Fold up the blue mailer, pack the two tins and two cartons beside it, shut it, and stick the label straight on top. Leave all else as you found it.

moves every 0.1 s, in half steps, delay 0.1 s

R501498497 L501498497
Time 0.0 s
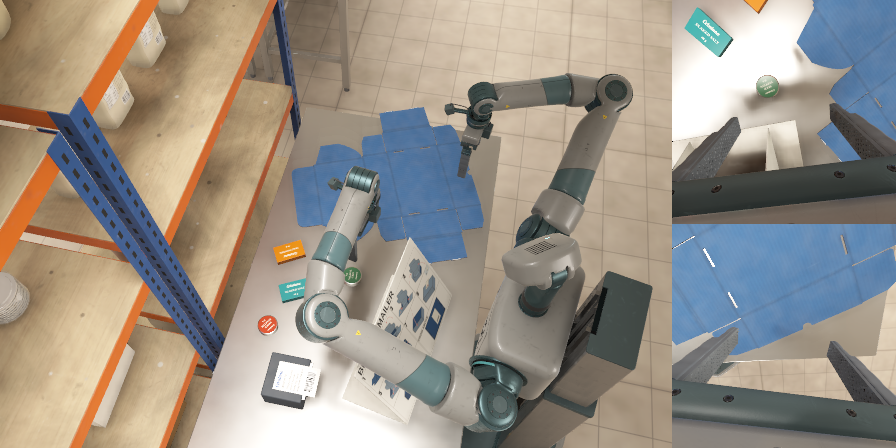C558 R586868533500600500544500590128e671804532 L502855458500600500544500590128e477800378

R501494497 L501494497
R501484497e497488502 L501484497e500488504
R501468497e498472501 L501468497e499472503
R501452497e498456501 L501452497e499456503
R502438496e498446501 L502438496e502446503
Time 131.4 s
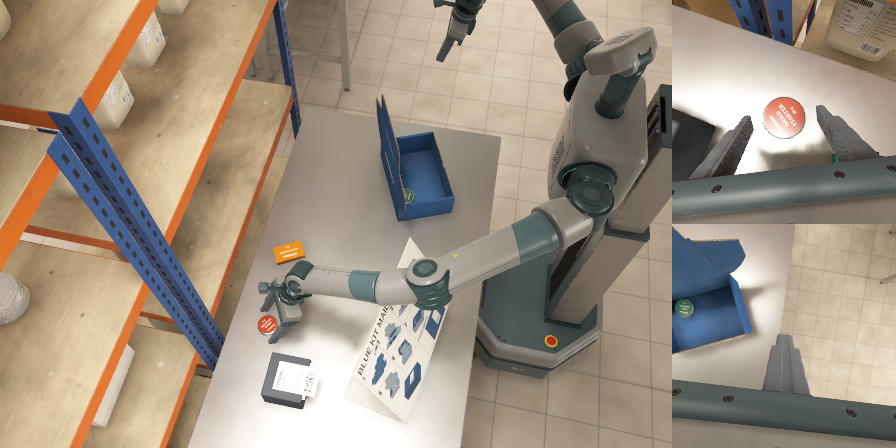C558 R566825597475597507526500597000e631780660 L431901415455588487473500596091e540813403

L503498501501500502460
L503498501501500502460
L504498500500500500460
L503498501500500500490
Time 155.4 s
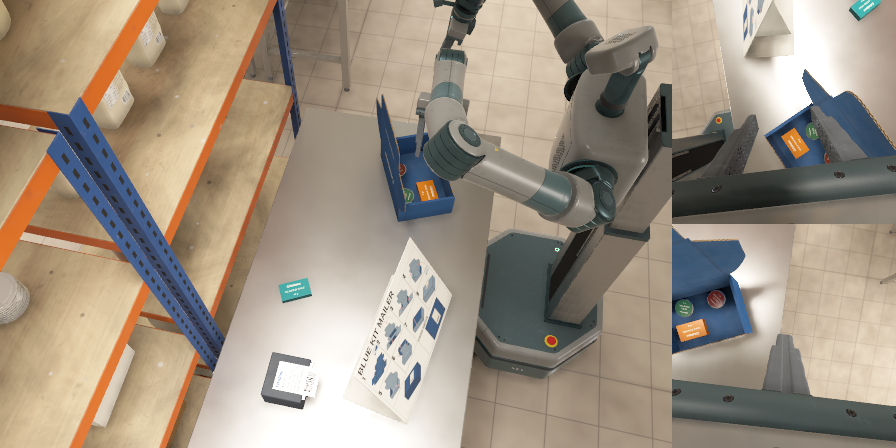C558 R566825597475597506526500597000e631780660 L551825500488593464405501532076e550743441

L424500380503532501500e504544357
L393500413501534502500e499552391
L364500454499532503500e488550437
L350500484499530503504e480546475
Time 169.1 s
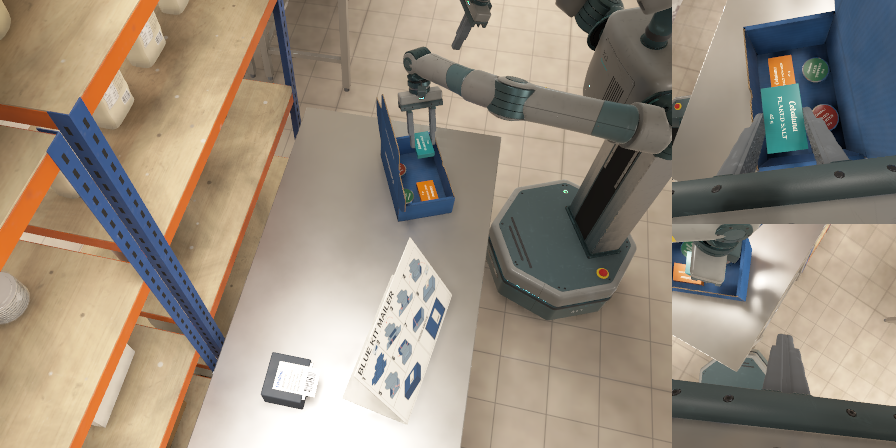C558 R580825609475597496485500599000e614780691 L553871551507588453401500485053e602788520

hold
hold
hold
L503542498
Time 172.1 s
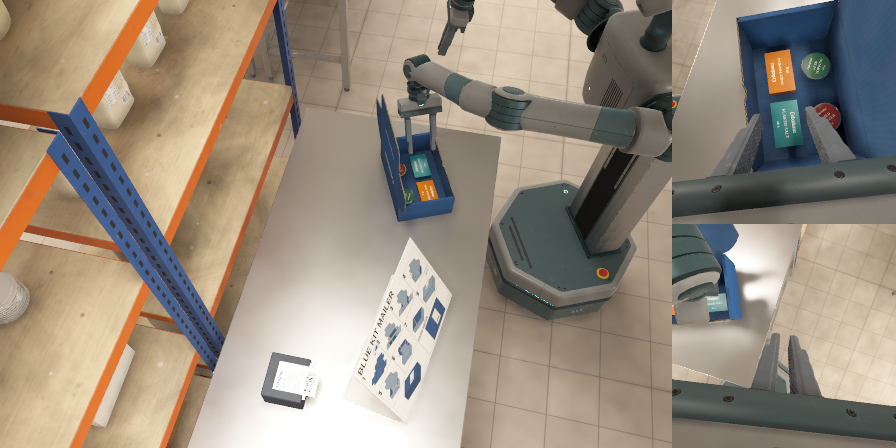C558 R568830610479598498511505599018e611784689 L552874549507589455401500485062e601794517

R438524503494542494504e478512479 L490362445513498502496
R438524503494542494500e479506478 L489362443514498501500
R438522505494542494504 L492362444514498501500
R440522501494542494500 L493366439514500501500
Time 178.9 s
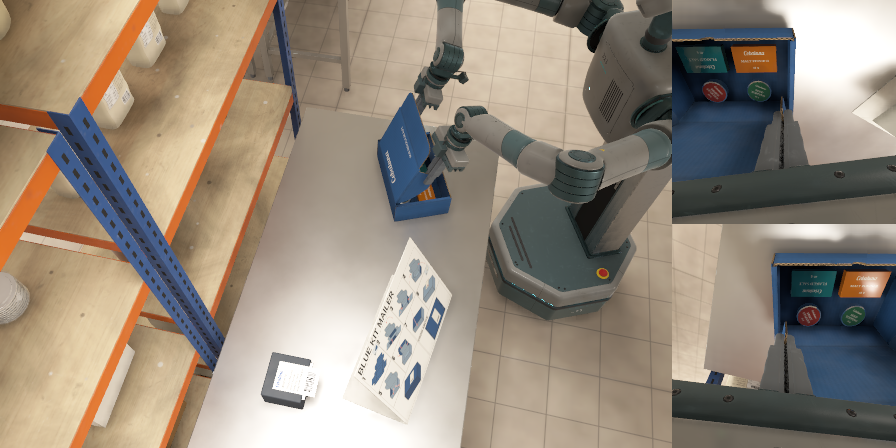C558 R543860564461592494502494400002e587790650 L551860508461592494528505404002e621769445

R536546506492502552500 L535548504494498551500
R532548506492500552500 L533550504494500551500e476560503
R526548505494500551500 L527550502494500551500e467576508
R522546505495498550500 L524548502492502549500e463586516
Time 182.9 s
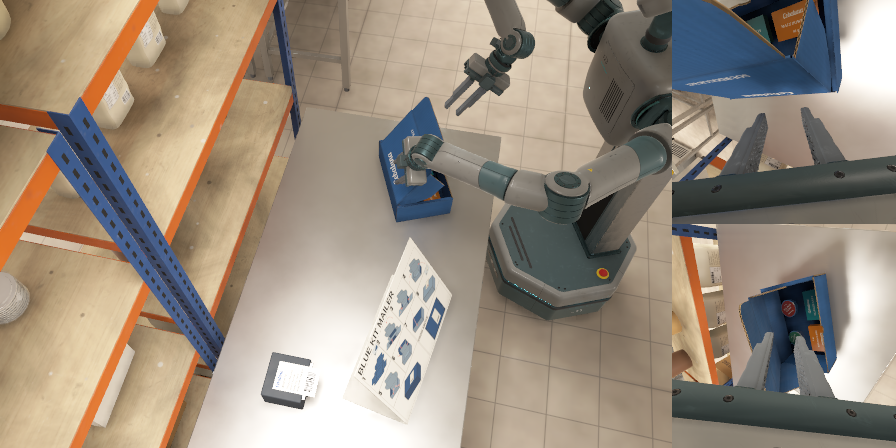C558 R571833552444582492582554479031e596755639 L529858516479588543504545411049e617786442

R476454445526460505500e507474454 L444618539525498480500
R478456448525462506500 L448616530522500482500
R484464463519470505500 L463588520517500485500
R492478479 L482552513
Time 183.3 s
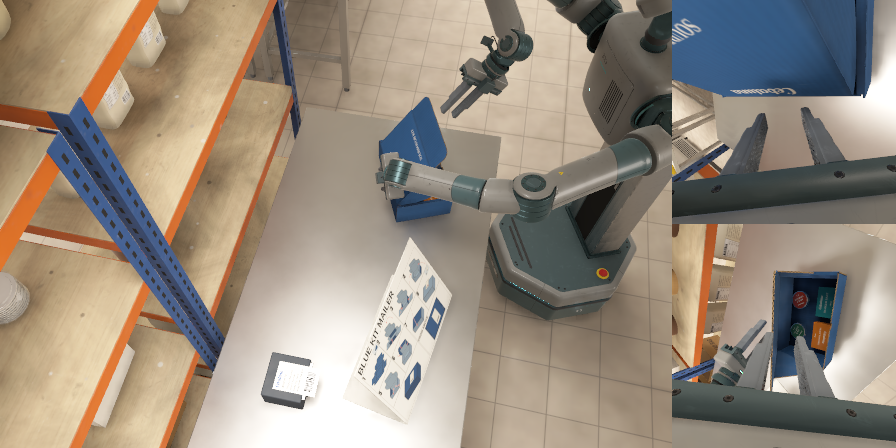C558 R566825543444582492582557506031e597751632 L519877523490583555511556418049e607806456

L494520506
hold
hold
hold
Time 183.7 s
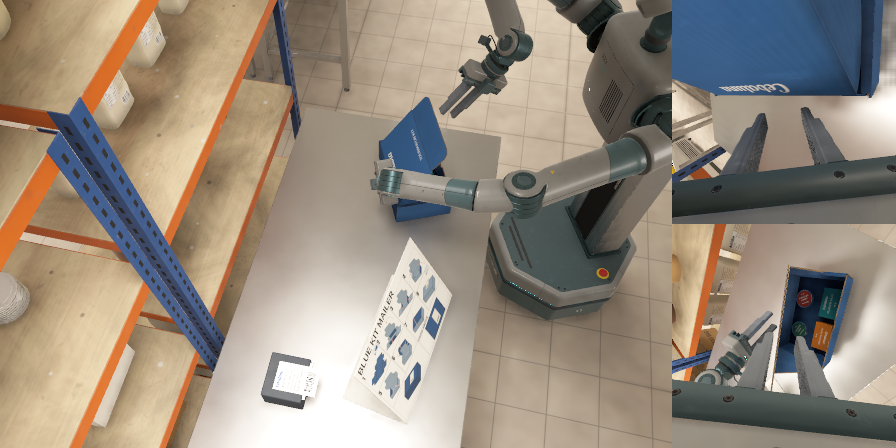C558 R565824541444582492581557512031e598749629 L517881524492582557512558419049e604813463

R472526496501500495500 L510528524
R446550493501500490497 L518556545
R435570490501500490500 L526564550
R444568492500500493472 L523548538
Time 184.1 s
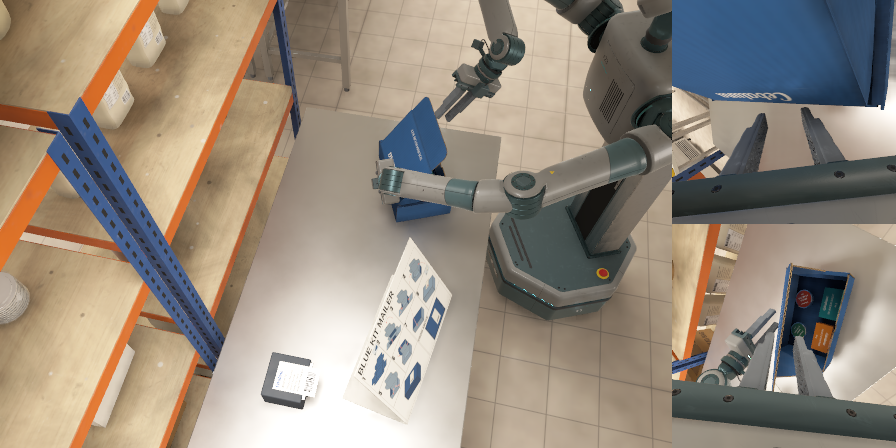C558 R560828540447584492583554513028e596752629 L519887528492582557512558419049e604815464

R467548496 L518522522
R487528498499500505500
R498532501495500531500
R505540504493500558500
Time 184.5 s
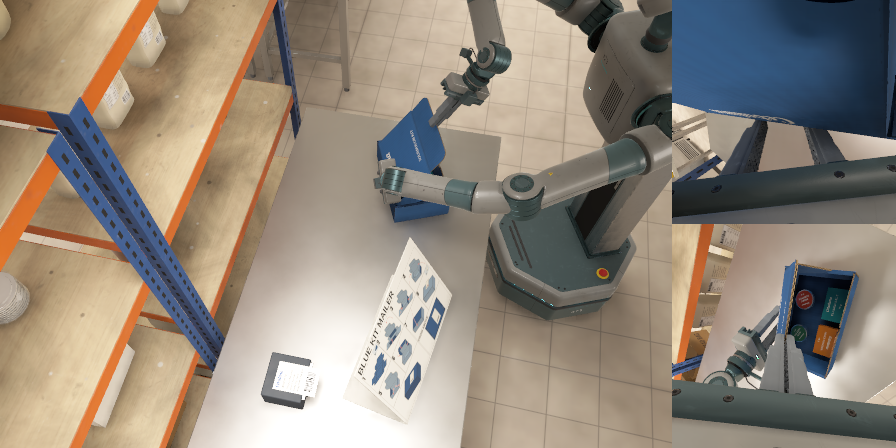C558 R556834540447584492583554513002e592758628 L520891531491582557511557419049e604817464

R509548504490500579500
R509552504489500589500e469554407
R507554503487500590500e462584376
R505550501486498584500e464606365
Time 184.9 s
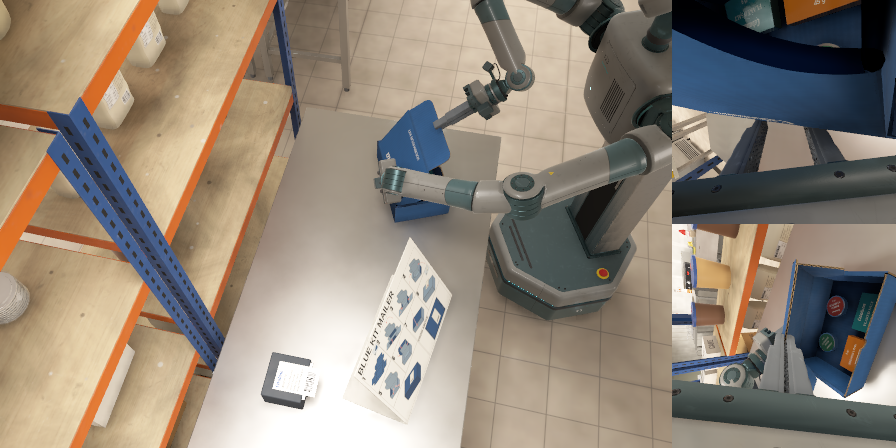C558 R559838540415551488551586508002e591760620 L520891531491582557512558419049e604818465

R504540500490498560500e477584392
R502524499496498528500e493536439
R496504500504500479500e509460527
R491488501508500441526
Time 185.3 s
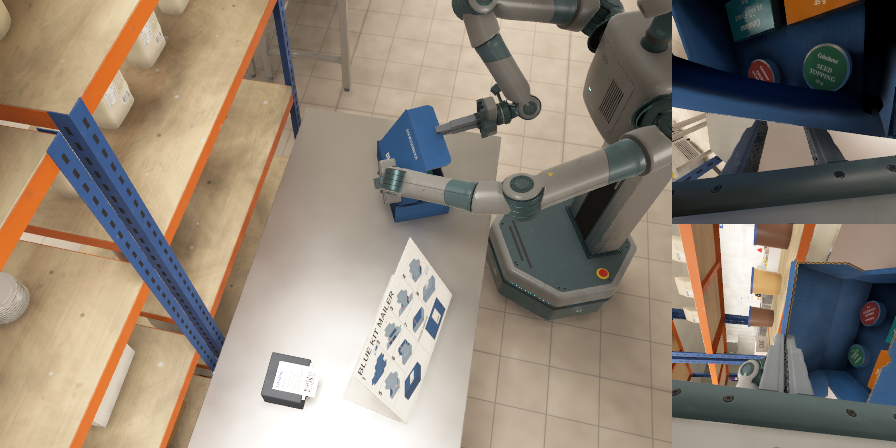C558 R559843540403519486519598503002e587773600 L520891531491582557512558419049e605817464

R493484500509500438500
R497488499504498457500
hold
R504494500501500490505
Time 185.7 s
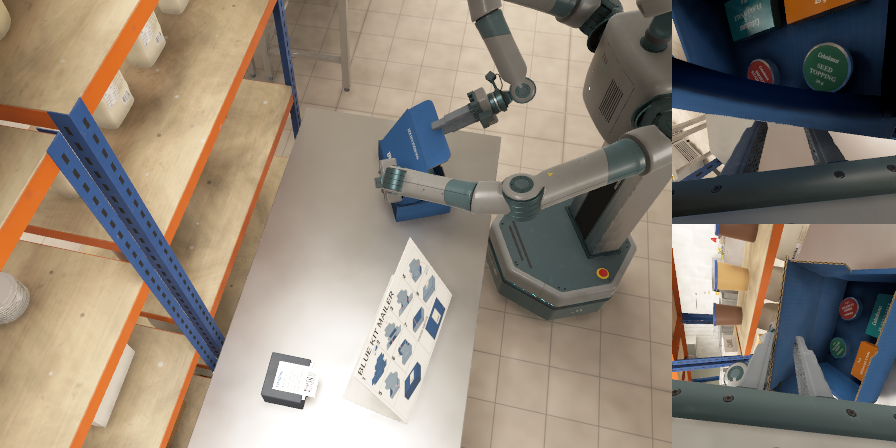C558 R558841540412545487545589507028e590762612 L521891532492582557512557419049e605818464

R513484502503500482500
R524468504504500472516
R549446508503500470500e533438546
R563434511504500472520e538432540
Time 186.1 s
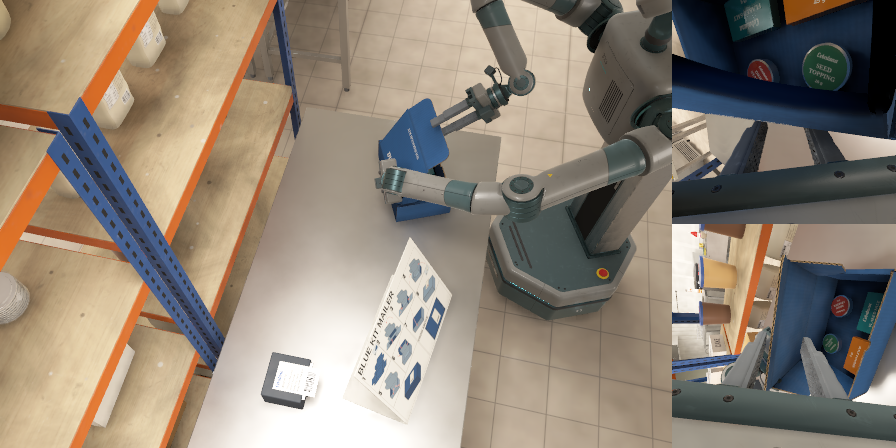C558 R560838540417555488554584509050e591759616 L521892532492582557512558419049e605817463

R533434508507500461500e537442553
R486438499510502443520e524468563
R446442493510502428500
R434446488509500422500
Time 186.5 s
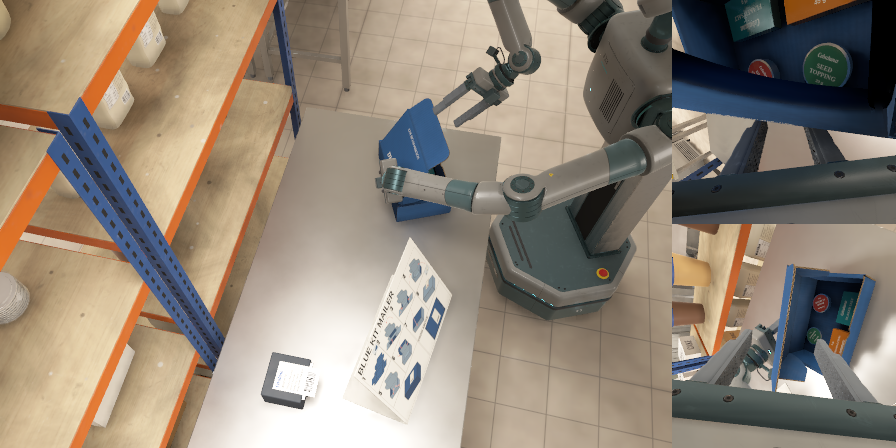C558 R563828541433574492573568512090e598748624 L521891532492582557512558419049e605817463

R452458490506498440500
hold
R496490498499498487500
hold
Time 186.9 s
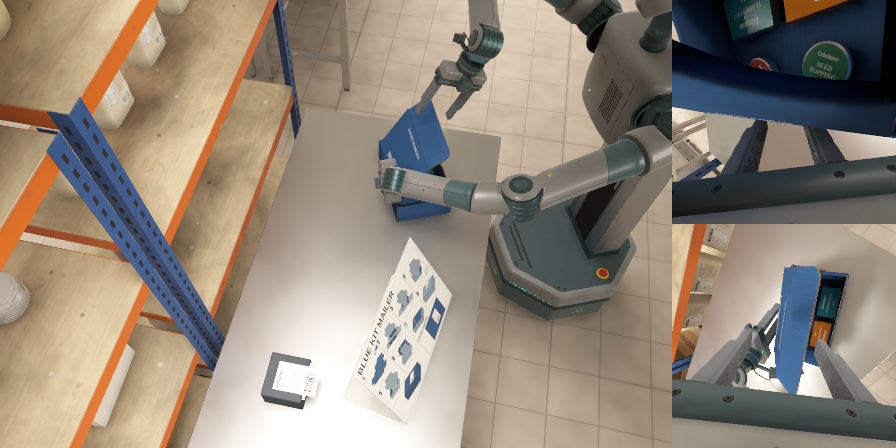C558 R555822540460591494590541514090e597751627 L521892532492582557512558419049e605818463

hold
hold
R487496498501498497500
R477496497502498492500
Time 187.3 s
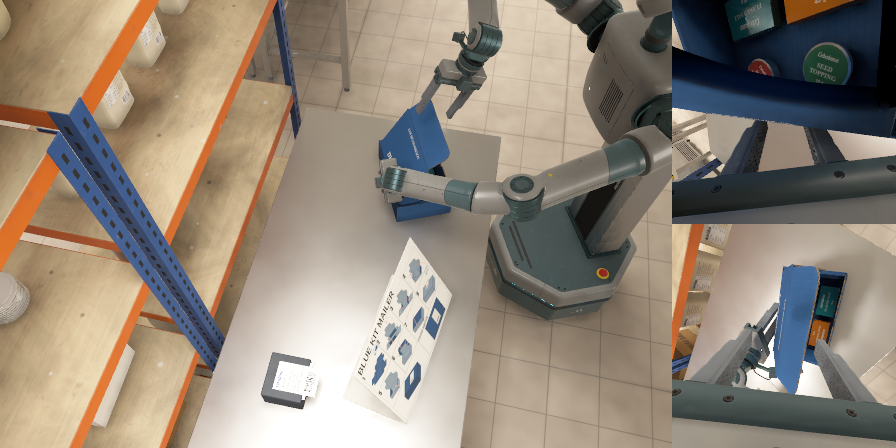C558 R555822540460591494590540514090e596751628 L521891532492582557512558419049e605817463

R472514496
R472536496
R479544496
R490540499500500504500
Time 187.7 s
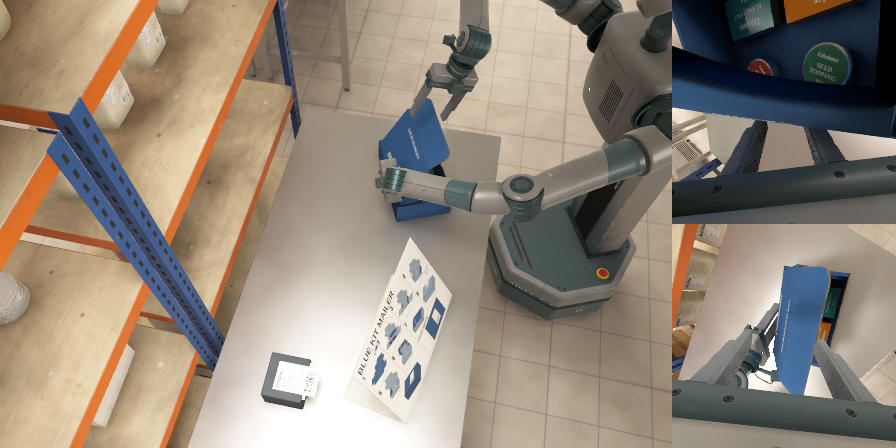C558 R550825539464593494592537515090e594754626 L521891532492582557512558419049e605817463

R522546505496500521500
R553558510494500541500
R568570512492500549500
R565576510493500546500
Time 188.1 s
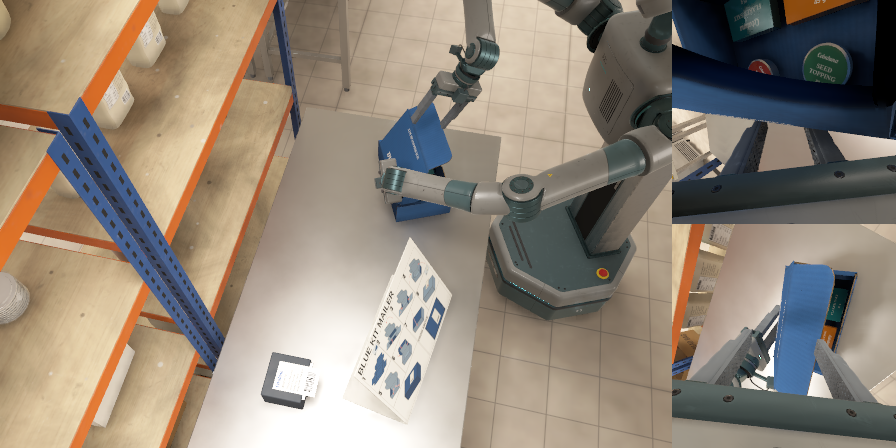C558 R554833540452587493586549514090e594755627 L521891532492582557512558419049e605817463

R546582507494498532500e484524474
R528588504e477540470 L503500501500500500500
R507592500
R493592500499500503500
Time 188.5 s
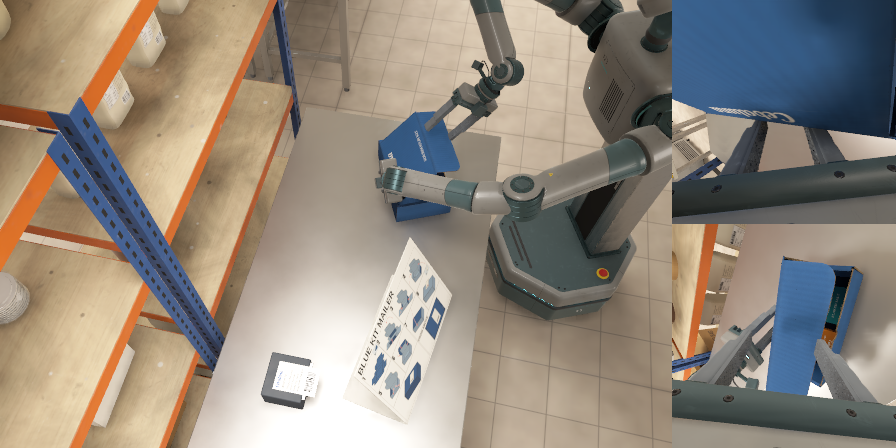C558 R561846541437577489576563513090e592757624 L521891532491582557512558419049e605817463

R477588497502500499500
R466582495501500495500
R457572496502500485500e480554494
R455562495503500475500
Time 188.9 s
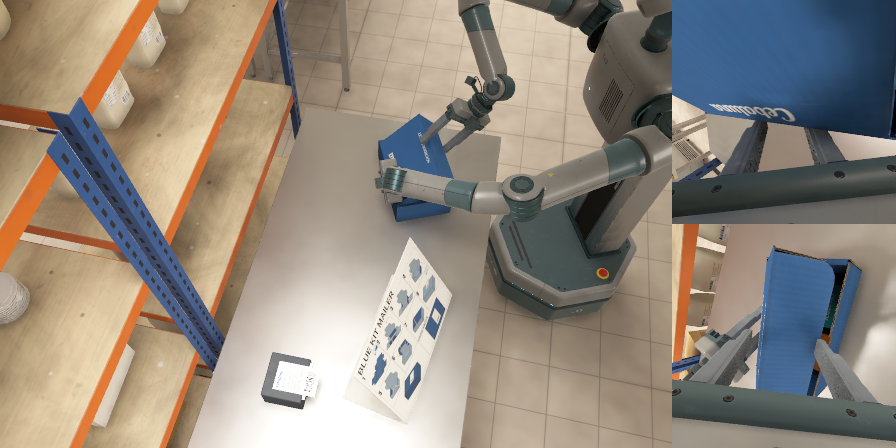C558 R558861540439579490578562513090e588767621 L521891532491582557512558419049e605817463

R463548497507502465500
R477534497507500458500
R489524497507500454500
R499524498506500449500 L505498501
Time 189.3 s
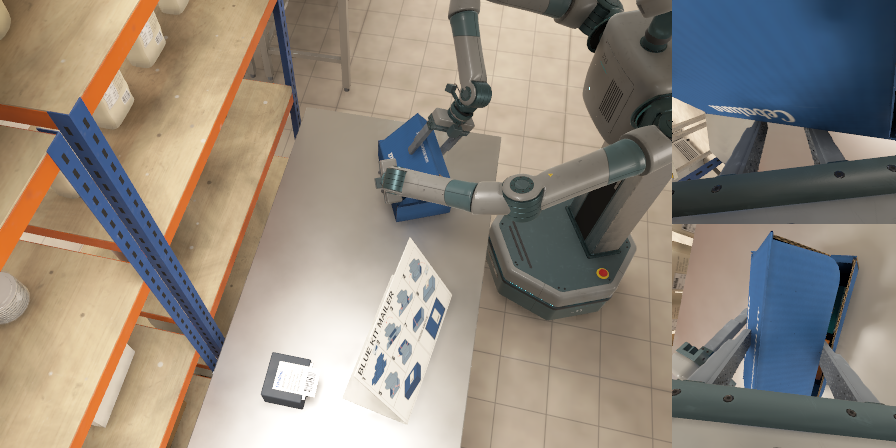C558 R552868539458590494589543515095e586773622 L521891532491582557512558419049e605817463

R504536500506500449500
R512550500507500446500
R520564502506500449500
R530570503508500451500
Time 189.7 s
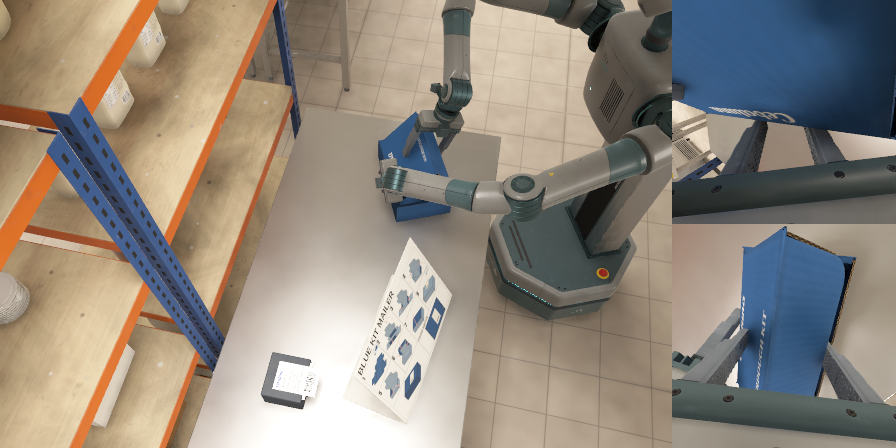C558 R550869539472596495595529515098e585775621 L521891532491582557512558419049e605817463

R527560507
R520540506506500471500
hold
hold
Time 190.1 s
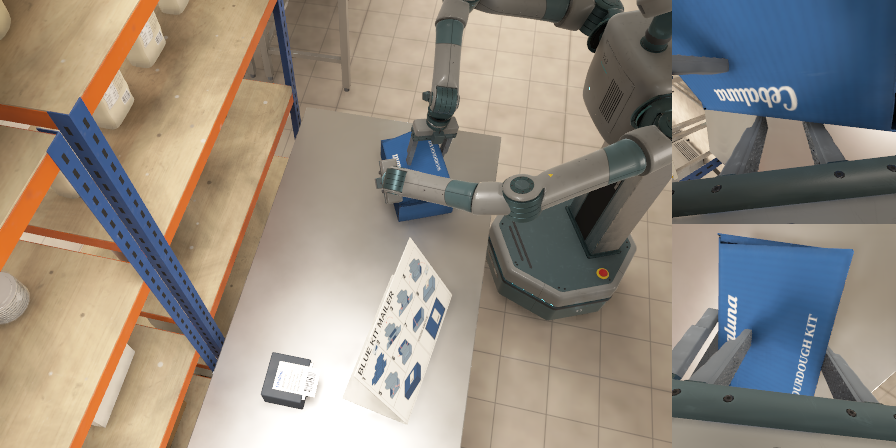C558 R553876539488599497598513516091e583783619 L521891532491582557512558419049e605817463

R507510503
hold
R509512504504500491512
R518516506503500486500
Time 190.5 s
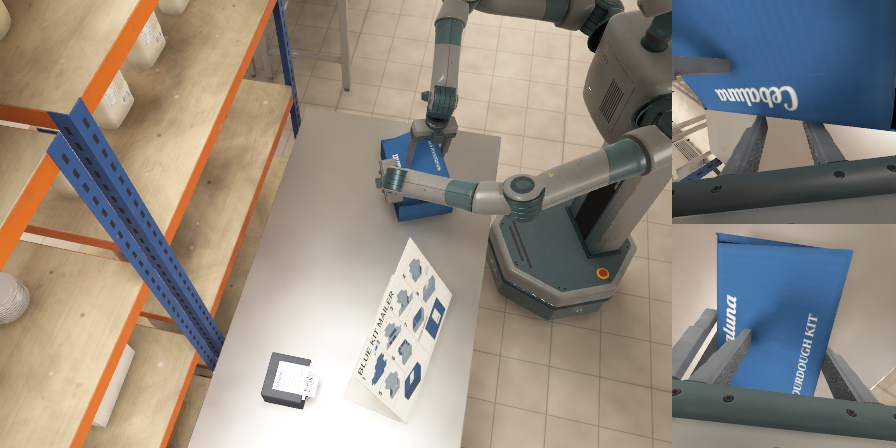C558 R553877539488599497598512516097e583783619 L521891532491582557512558419049e605817463

R522516505504500484507 L498490497
R525522506503500482500 L490464487
R522524505504500484500 L482434474
R516526504 L485414460
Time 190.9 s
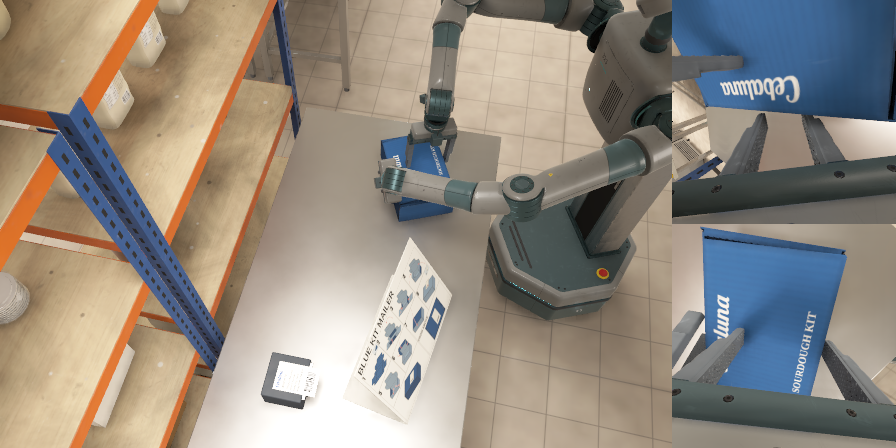C558 R555879540496600499599504516112e582786618 L520889531492582557512558419049e605817463

R512526504502500492500 L493416455
R509520504 L501442464
hold
hold
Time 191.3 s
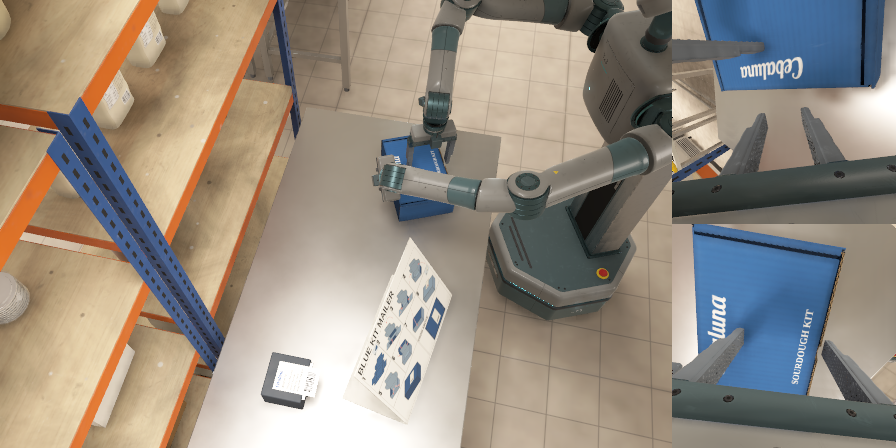C558 R556882540498600499599502516112e582788618 L518877524491582557512558419049e605810461

hold
L501498502
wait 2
R507478503 L510468508511502503500
R510446508e507470503 L517440513523502503497
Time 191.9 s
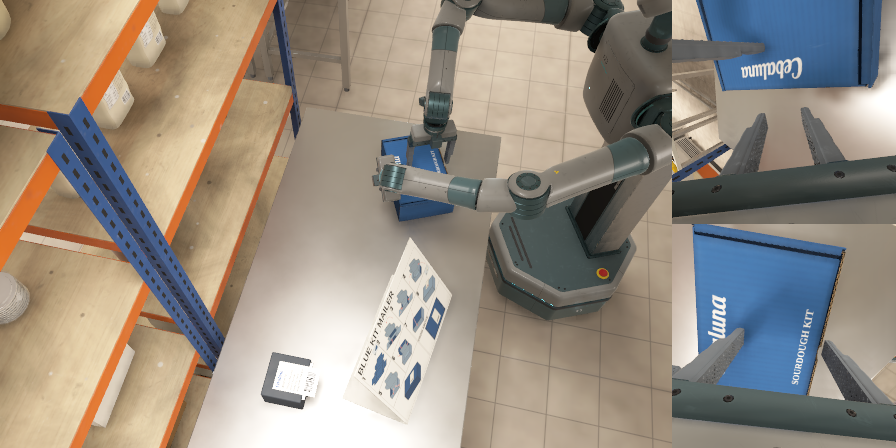C558 R556882540497600499599503516112e582788618 L518876524491582557512558419049e605810460

R520418540502492499500e512448539 L524416516532504502500e516492457
R531404575501484506500e520432579 L529404517534504502500
R539406605502478511500e527434610 L530402519535506504500
R541408618502476511500e535438619 L531404523537506503496
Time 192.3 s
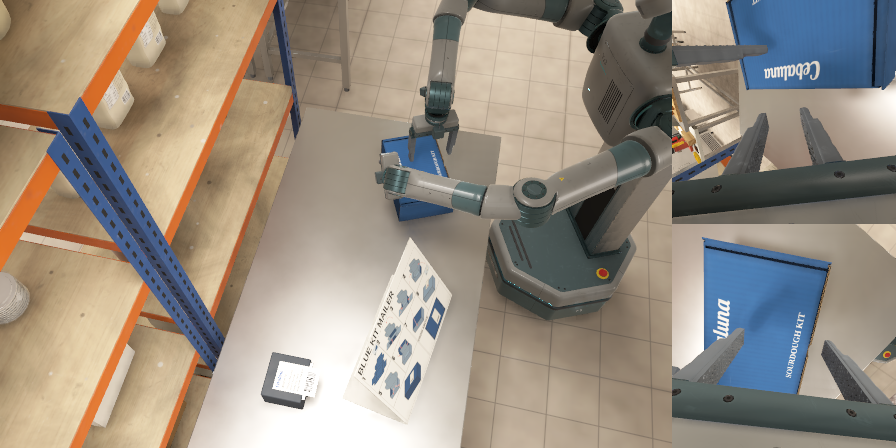C558 R559870547497600500598503521111e585778629 L522864526491571570510570430046e609807451

R541412620503474512500e544442626 L527408521537506503500
R541412620503474512500e551448626 L528408518536506501500
R542412619503474512500e558454626 L528406518537506503500
R542410619503474512500e564460625 L530406519537506503496
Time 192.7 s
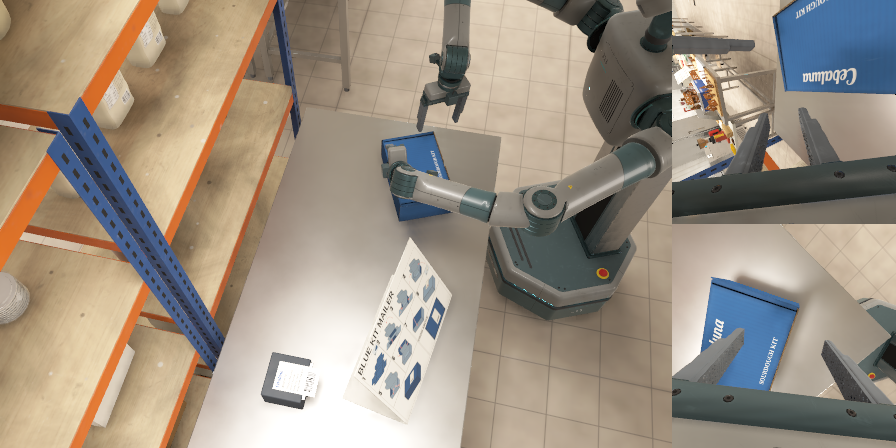C558 R565856566489599500593510535111e593768650 L526849529492556583506583445042e613809445

R542412619503474512500e572468625 L529406520537506503500
R542412619503474512500e578476624 L529406520536506501500
R542414619503474512500e584484622 L528406518536506501500
R542412619503474512500e590494621 L529408520536506501496
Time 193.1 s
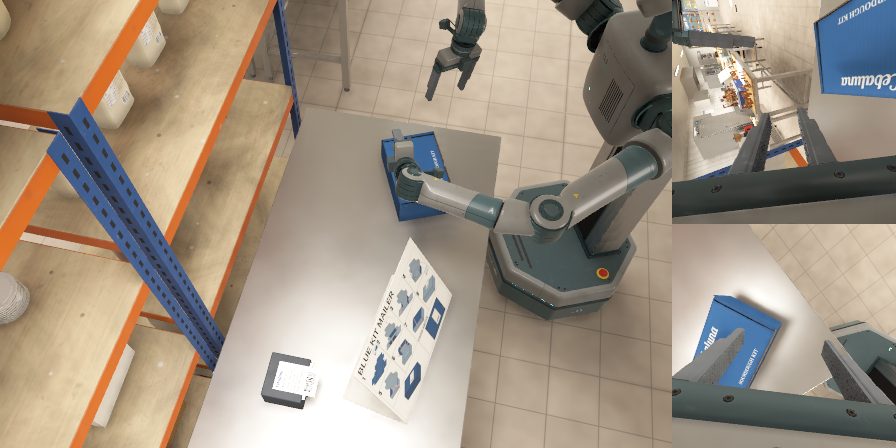C558 R571843583483599498587516547111e602764666 L529835532494540592503592460038e614811442

R541412618503474512500e595502618 L528408518537504503500
R538416613503476512500 L527412517535504504500
R528440581 L521434511525504503500
R518466545
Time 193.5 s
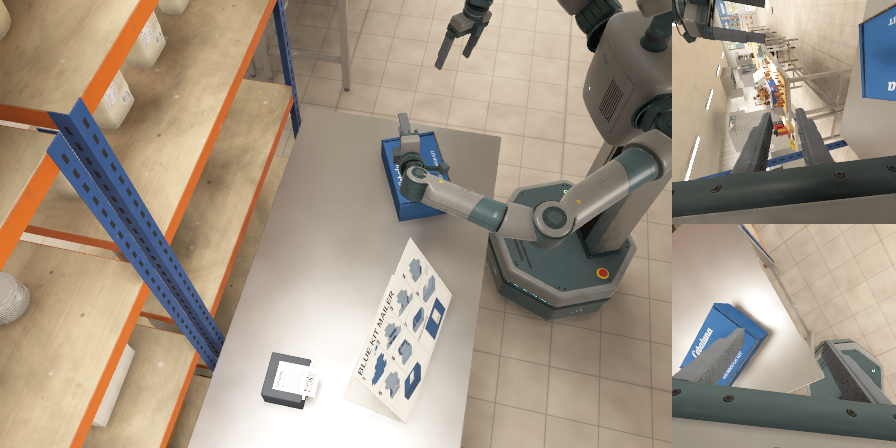C558 R578828604475597496577522560111e621764690 L534819536496519598501598481034e616815440

R507488515503498501500
hold
L502498499
hold
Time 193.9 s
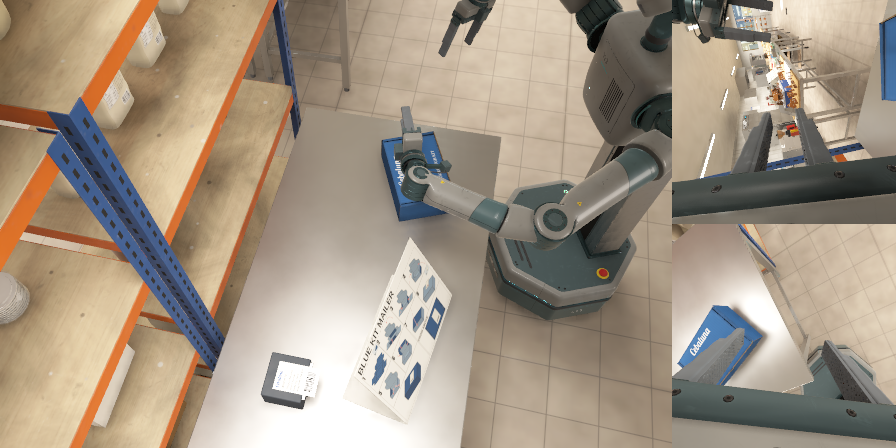C558 R579825608475597496575522562111e622764691 L534816536497515599500599485034e616815440

hold
hold
L504498500
R502498499 L504498500
